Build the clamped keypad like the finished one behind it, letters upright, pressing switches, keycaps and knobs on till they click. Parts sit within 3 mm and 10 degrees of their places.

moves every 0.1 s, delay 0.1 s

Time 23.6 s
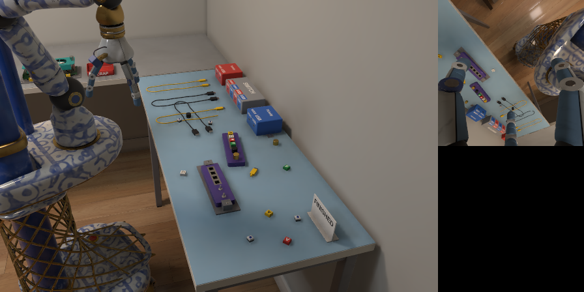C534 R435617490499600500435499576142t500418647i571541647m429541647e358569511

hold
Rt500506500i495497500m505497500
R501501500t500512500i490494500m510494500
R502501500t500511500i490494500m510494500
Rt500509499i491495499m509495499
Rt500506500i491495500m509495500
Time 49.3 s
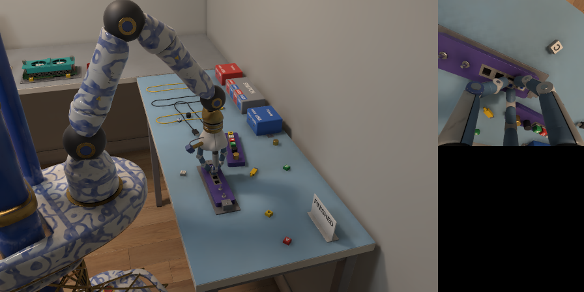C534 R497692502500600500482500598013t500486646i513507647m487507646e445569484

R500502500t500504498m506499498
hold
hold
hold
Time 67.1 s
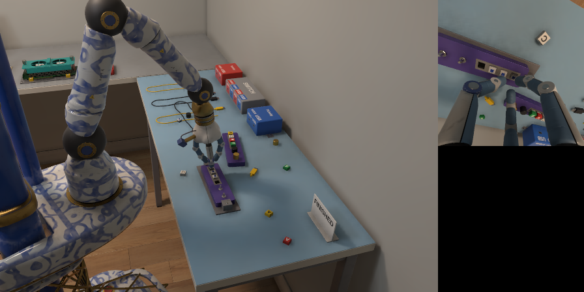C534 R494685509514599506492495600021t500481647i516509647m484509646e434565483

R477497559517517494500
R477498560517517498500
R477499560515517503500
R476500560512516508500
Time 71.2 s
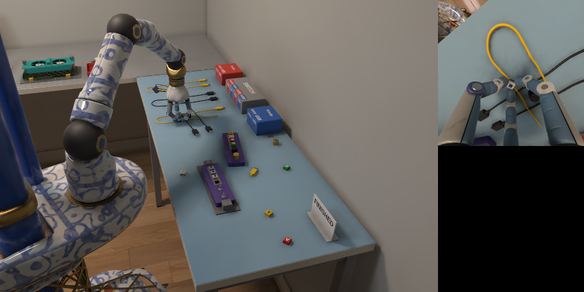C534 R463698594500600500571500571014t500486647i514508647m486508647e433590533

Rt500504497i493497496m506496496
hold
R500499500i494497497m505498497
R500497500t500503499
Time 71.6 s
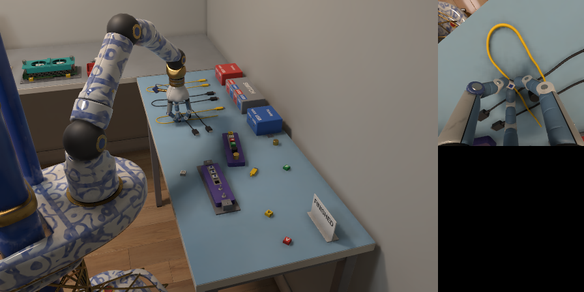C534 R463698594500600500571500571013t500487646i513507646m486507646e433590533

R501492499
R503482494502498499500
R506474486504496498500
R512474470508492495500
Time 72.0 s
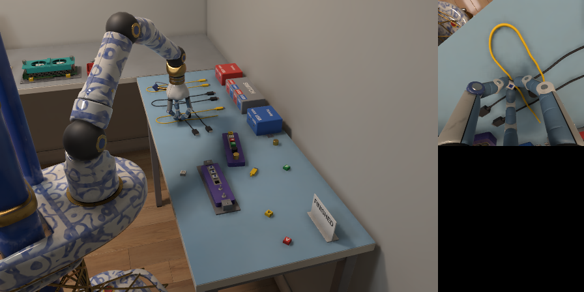C534 R463694593501600501570499571013t500487646i513507646m486507646e432588531

R519480455512487492500
R523487445512484489500
R524492441510483486500
R523495440507483485500
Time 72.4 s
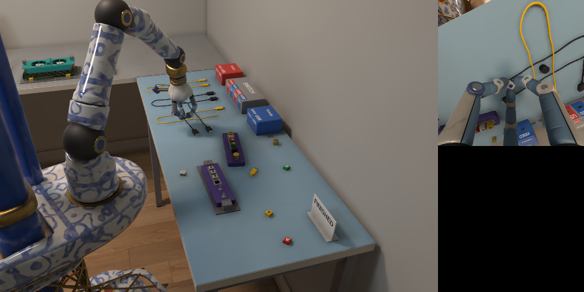C534 R472685574512597519553477582013t500487646i513507646m486507646e430570507

R523497440503484486500
R523498440499485487500
R522499440495485488500
R522499440490485491500
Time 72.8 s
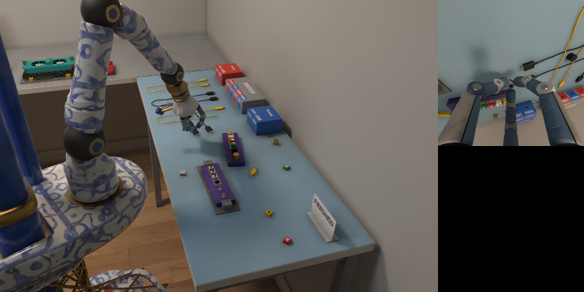C534 R482684549526593528526466590013t500487646i513507646m486507646e428564490

R522500440487485494500
R522501440485484498500
R521501439484484502500
R521502439484484507500
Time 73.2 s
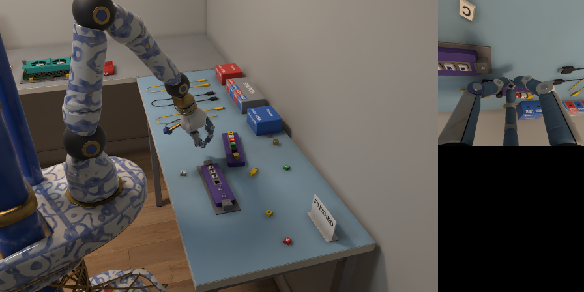C534 R490684523526595518502481598013t500487646i513507646m486507646e429563482

R520503441485484510500
R519505446487485512500
R516507453490487513500i494498497m505499498
R512511466494490511500
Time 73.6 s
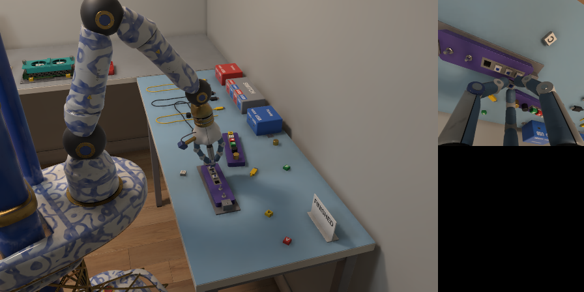C534 R497685501512599505483497598013t500487646i513507646m486507646e435565480

R508514478496494507500
R504511489498497504500
R501506497
R500503500
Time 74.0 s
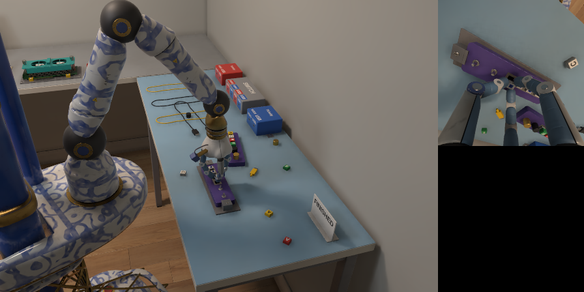C534 R500690490500600500473500596013t500487646i513507646m486508646e445568479

hold
hold
hold
hold
R500500500500502500500
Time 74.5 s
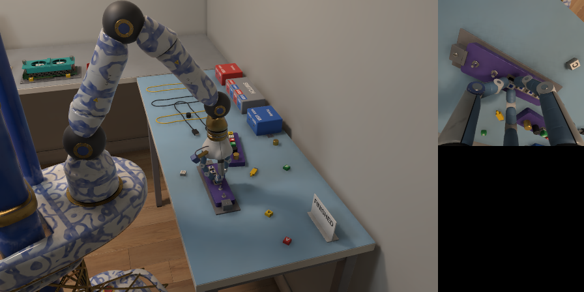C534 R500691490500600500473500596013t500487646i513507646m486508646e445569479

R500501500500504500500
R500502500500504500500
R500503500
R500504500
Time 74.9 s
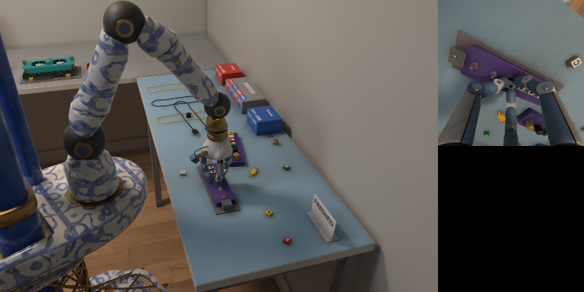C534 R500691490500600500477500597013t500487646i513507646m486508646e446569480

R500504500
hold
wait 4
R500501500
hold
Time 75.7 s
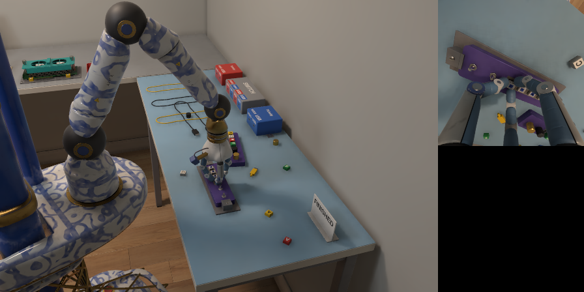C534 R500693490500600500477500597013t500487646i513507646m486508646e447569480

hold
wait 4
Rt500502499i497499499m503499499
Rt500499500i499500500m501500500
Ri501501500m499500500
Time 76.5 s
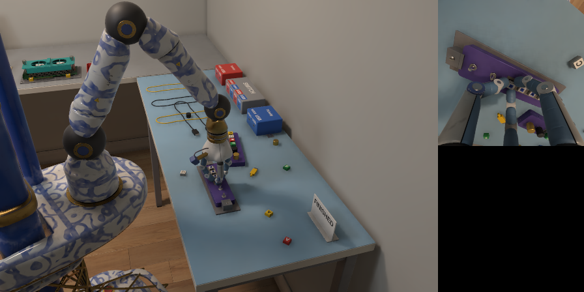C534 R500693490500600500477500597013t500487646i513507646m486508646e447569480

Rt500498500i502501500m499501500
Rt500498500i502501500m498501500
Rt500497500i503502500m498502500
Rt500497500m497502500
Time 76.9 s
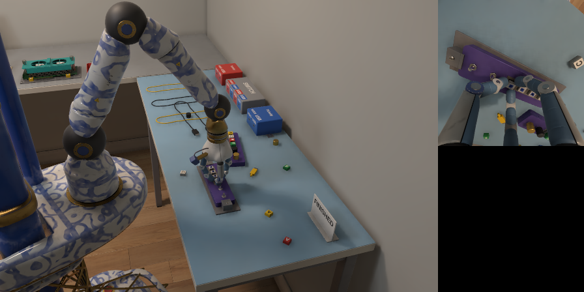C534 R500693490500600500477500597016t500485646i514508646m485508646e447569480

hold
Rt500497501i502501501
hold
Ri502501501m499501500
Rm501500500
R500497500m502499500
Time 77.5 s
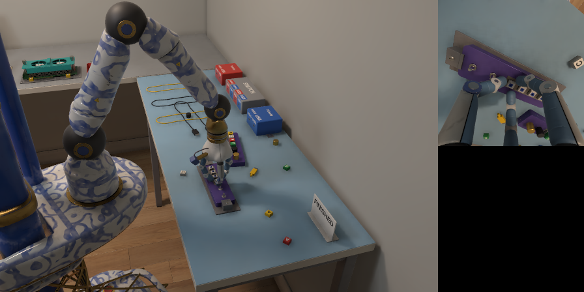C534 R500693490500600500477500597021t500483646i516509646m482510646e447569480

R500490500
R500488500t500499500
R500493500i499500500
R500498500m500500501
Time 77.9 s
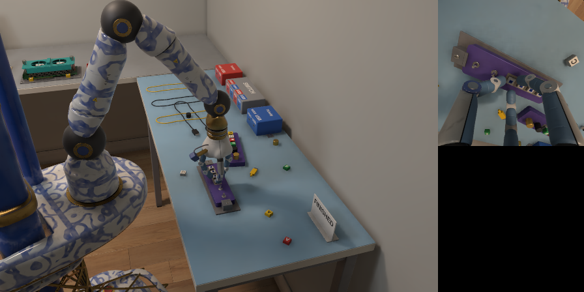C534 R500689490500600500477500597022t500481646i517510647m484509646e445568479

Rm499500501
hold
Rt500504500i496497500m504497500
R500501500
R500502500t500504500i496497500m505497500
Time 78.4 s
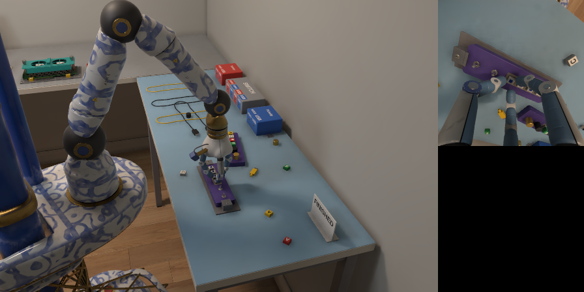C534 R500689490500600500477500597016t500484646i514508647m486508647e444568479

Rt500504500i496497500m505497500
R500501500t500504500i496498500m505497500
R500501500t500504500i495498500m505497500
R500502500t500504500i495498500m505497500
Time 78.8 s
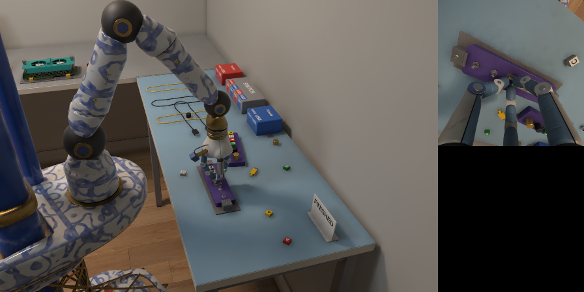C534 R500690490500600500477500597007t500488646i510506647m491505647e445568479

R500503500t500504500i495497499m505497499
R500504500t500505500i495497499
R500506500t500505500
R500508500t500502499i496498498m505498498
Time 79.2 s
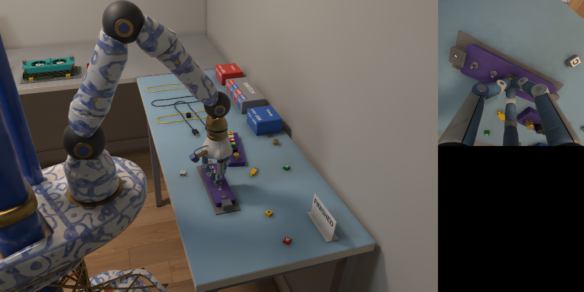C534 R500691491500600500477500597000t500492647i507504647m493503647e446569480

R500508499t500502498i495497497m506497497
R500509499t500505496i492496495m509496495
hold
hold
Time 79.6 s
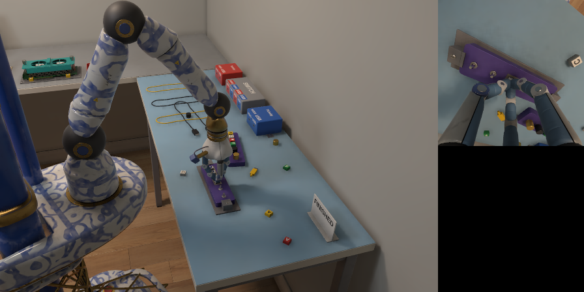C534 R500691491500600501477499597000t500493646i505502645m496502645e446569480

hold
R499502499t500502499i497498499m504498499
R501496497500501499500t500500501i500500501m500500501
R508487487501505492500t500499500i501501500m499500500
R518480476502510484500t500497499i503502499m497501499
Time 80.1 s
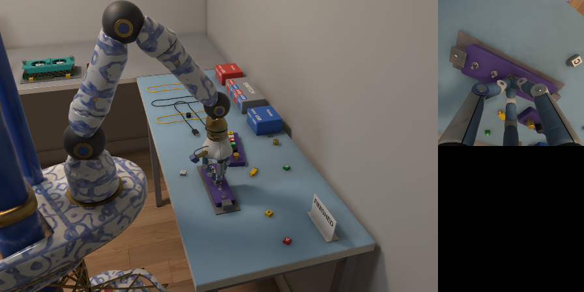C534 R501690490502600501478500598000t500492647i507503647m495503647e445568479

R526483465503515479500t500494499i505503499m494504499
R533490459503518477500t500489500i510506500m489507500
R536495456503519480500t500489501i511507501m488507501
R538497454502520485500
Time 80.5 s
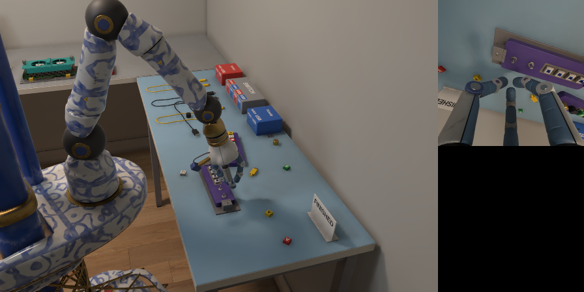C534 R513684475532595501501499600015t500483646i513507645m487507646e438565475

R539498453502520494500
R540500453503520502500
R541501453505520510500e543521494
R541502454506520516500
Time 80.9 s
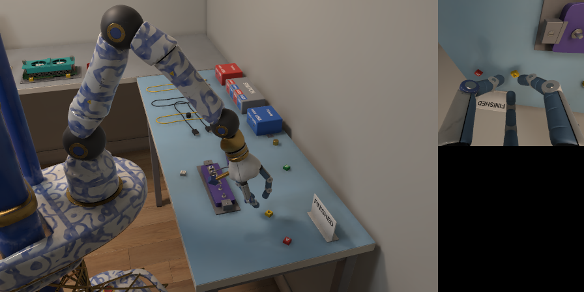C534 R529684455535594495529494595028t500478647i519511646m481511647e447569471

R537503460506517519500
R531505465505515519500
R523508474504511516500
R515511483503507510500
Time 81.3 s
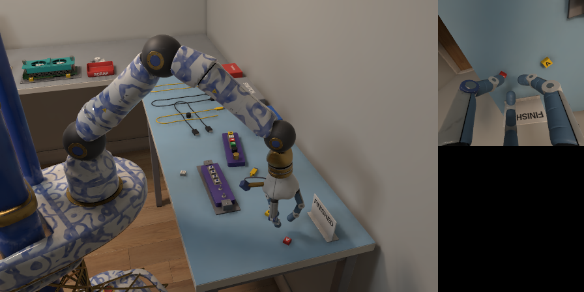C534 R543685438507600498553498585029t500478647i519511646m480511647e468584466

R508509492502504505500
R503505498500501501500
R500502500
hold
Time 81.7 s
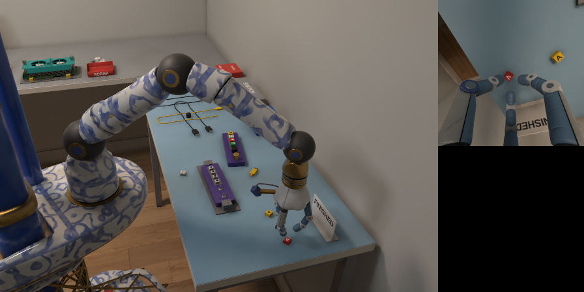C534 R546689435500600500557500582029t500478647i519511646m480511647e477593463

R500500500
hold
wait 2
R501506498
R502512497
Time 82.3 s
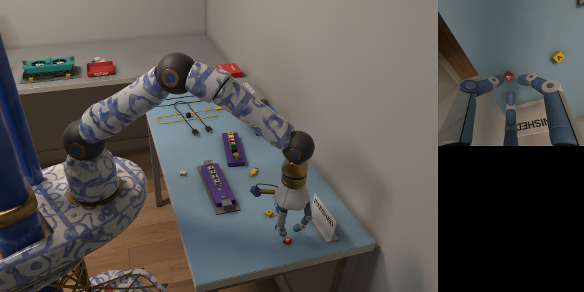C534 R546689435500600500557500582029t500478647i519511646m480511647e477593463

R502515496
R502515497
R501515498500499500500
R501512499
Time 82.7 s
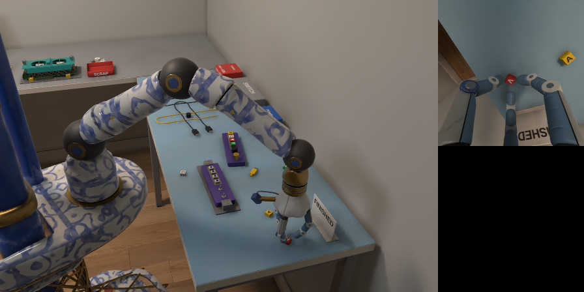C534 R546695434500600500557500582029t500478647i519511646m480511647e479596462

R500507500
R500504500
R500502500
hold
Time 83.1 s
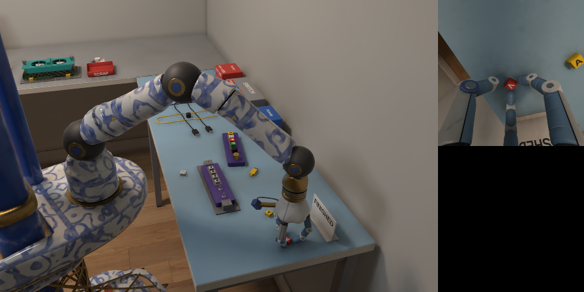C534 R547698434500600500556500583028t500478647i519511646m481511647e480598461

R500501500
Rt500499500
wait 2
R500500500t500504500i496498500m504498500
R500499500
Rt500505500m504498500
Rt500505500i496498500m504498500
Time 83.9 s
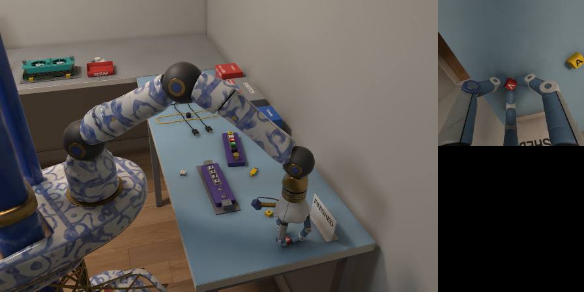C534 R547698434500600500556500583021t500482646i516509646m484509647e480598461

Rt500505500i496498500m504498500
Rt500503500i501500500m501500500
Rt500503499i496498498m505498498
Rt500503497i494497496m506496496
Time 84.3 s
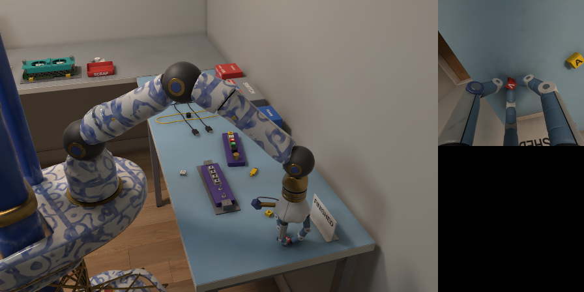C534 R547698434500600500556500583018t500485647i516509647m485509647e480598461

Rt500505498i492496497m507495497
R499499500
R499497500i494497498m507497498
R499492500m507497497
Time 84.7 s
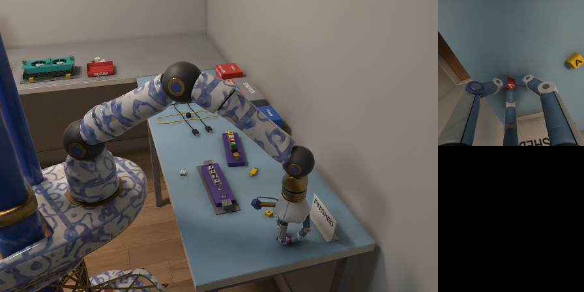C534 R546698434500600500556500583016t500485647i514508646m485508647e480598461

R498481502500501498500t500504498
R495470506499502496500
R484468520498506488500
R472472534498511480500
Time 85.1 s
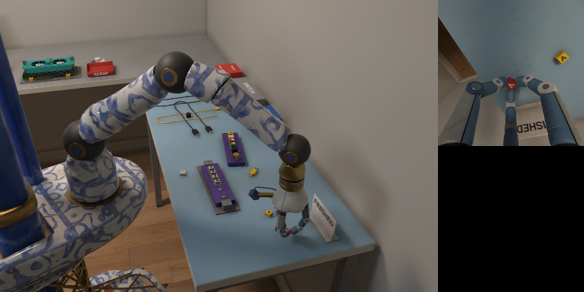C534 R545689436505600498558498582016t500485647i515508646m486508647e476592463

R462480544499514477500
R459488548502515478500
R459495550506514483500
R458497550509514489500
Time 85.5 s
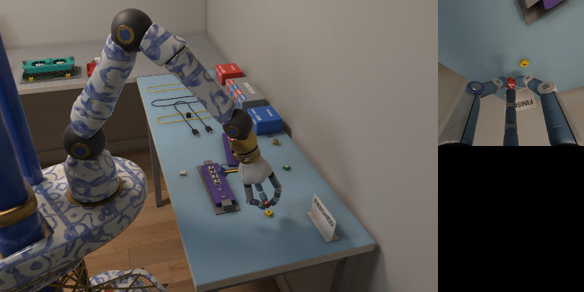C534 R529681457539592495570474566016t500485647i515508646m486508647e446568474

R459499550511514498500
R460500551512514506500
R462502550511514515500
R464503547508514521500
